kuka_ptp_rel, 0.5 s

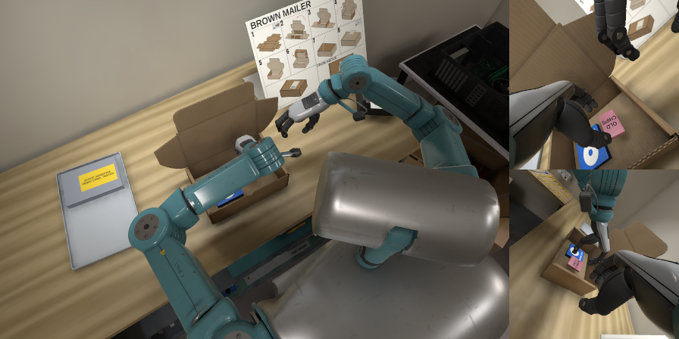R joints 65 48 -35 115 87 -79 -19, 495 -161 153, 11 9 -99, 32 94 12, 43, tips 15 18 124, 21 76 125, 4 75 125. L joints 87 12 -78 108 40 -101 83, 506 -19 94, 0 -1 -100, -100 5 0, 56, tips 15 -11 124, 21 -82 125, 4 -83 125. Torso joints 209. Base. Camera 81 218 913, 42 -25 -87, -53 -85 -1

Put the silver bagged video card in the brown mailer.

R: PTP_REL {A1 0.09, A2 -0.10, A3 -0.05, A4 -0.21, A5 0.25, A6 -0.20, A7 -0.14}
R: GRIP(42.9)
L: PTP_REL {A1 0.01, A2 16.73, A3 5.22, A4 11.35, A5 4.79, A6 -0.10, A7 -3.53}
L: GRIP(65.0)
L: SET_thumb({thumb_x 0.0, thumb_y 2.0, thumb_z 0.0})
L: SET_index({index_x 0.0, index_y -2.2, index_z 0.0})
L: SET_middle({middle_x 0.0, middle_y -1.1, middle_z 0.0})
